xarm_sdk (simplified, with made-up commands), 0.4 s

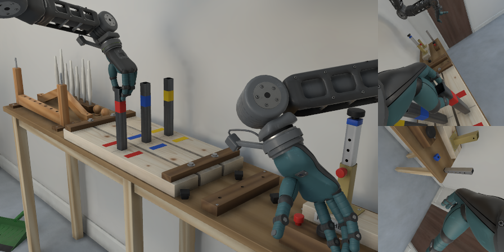R -234 -245 197, -76 -11 -64, 45 -79 -41, 96, tips 15 -12 123, 21 106 124, 4 106 125, -13 107 122. L 379 324 215, -1 1 -100, 45 89 1, 10, tips 18 -32 123, 26 -65 126, 6 -49 121, -11 -43 56. Base. Camera -816 -217 565, 91 25 -33, 27 -96 1
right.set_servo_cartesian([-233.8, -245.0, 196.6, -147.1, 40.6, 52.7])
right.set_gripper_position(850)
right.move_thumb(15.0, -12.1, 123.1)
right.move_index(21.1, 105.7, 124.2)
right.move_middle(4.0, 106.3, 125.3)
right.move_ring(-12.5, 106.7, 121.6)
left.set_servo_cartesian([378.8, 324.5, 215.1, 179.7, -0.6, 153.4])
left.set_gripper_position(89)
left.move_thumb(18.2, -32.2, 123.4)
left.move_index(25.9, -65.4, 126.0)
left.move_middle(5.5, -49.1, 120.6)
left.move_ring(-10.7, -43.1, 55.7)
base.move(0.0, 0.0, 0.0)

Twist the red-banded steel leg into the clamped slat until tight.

right.set_servo_cartesian([-234.8, -245.7, 196.9, -147.0, 40.7, 52.7])
right.move_thumb(14.9, -12.0, 123.1)
right.move_index(21.1, 105.6, 124.2)
left.set_servo_cartesian([373.9, 318.6, 216.2, 180.1, -0.9, 129.9])
left.set_gripper_position(0)
left.move_thumb(20.2, -76.2, 96.4)
left.move_index(18.0, -31.0, 109.1)
left.move_middle(6.3, -51.8, 122.3)
left.move_ring(-10.8, -43.2, 55.6)
base.move(0.0, -0.1, 0.0)
